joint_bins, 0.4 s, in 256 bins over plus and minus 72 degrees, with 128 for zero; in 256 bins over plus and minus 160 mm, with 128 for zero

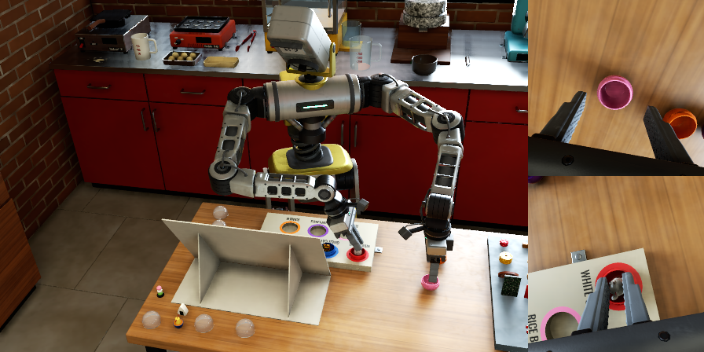R joints 73 19 -88 95 -110 60 8, 443 66 906, 15 43 -89, 94 -34 0, 17. L joints 90 28 -108 56 -80 75 -78, 579 238 908, 0 0 -100, -97 26 0, 68. Torso joints 441. Base. Camera 1750 -257 2034, -83 4 -55, 9 99 -7

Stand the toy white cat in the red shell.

126 128 127 127 126 126 129 16 128 128 128 128 128 128 128 159 128 128 128 128
